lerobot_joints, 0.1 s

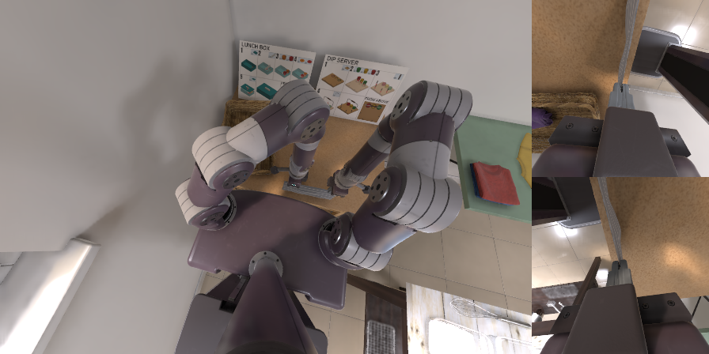R joints 6 25 44 119 1 -7 -97, 289 -213 941, 1 0 -100, 100 1 1, 2. L joints -45 34 33 106 0 7 -43, 284 -37 941, 0 0 -100, -100 -1 0, 2. Torso joints 844. Base. Camera -4 12 1693, 35 9 -93, 25 -97 0
{"right_j1.pos": 5.7, "right_j2.pos": 24.6, "right_j3.pos": 43.7, "right_j4.pos": 118.7, "right_j5.pos": 0.7, "right_j6.pos": -7.4, "right_j7.pos": -97.2, "right_grip.pos": 2, "left_j1.pos": -45.4, "left_j2.pos": 34.0, "left_j3.pos": 32.6, "left_j4.pos": 106.3, "left_j5.pos": -0.3, "left_j6.pos": 7.0, "left_j7.pos": -43.5, "left_grip.pos": 2, "t1.pos": 843.5, "forward.pos": 0.0, "left.pos": 0.0, "turn_left.pos": 0.0}

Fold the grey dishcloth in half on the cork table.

{"right_j1.pos": 5.6, "right_j2.pos": 26.4, "right_j3.pos": 43.4, "right_j4.pos": 116.7, "right_j5.pos": 0.9, "right_j6.pos": -6.8, "right_j7.pos": -97.3, "right_grip.pos": 0, "left_j1.pos": -44.3, "left_j2.pos": 35.6, "left_j3.pos": 32.4, "left_j4.pos": 104.7, "left_j5.pos": -0.2, "left_j6.pos": 7.3, "left_j7.pos": -44.7, "left_grip.pos": 3, "t1.pos": 843.4, "forward.pos": 0.1, "left.pos": -0.2, "turn_left.pos": 0.0}
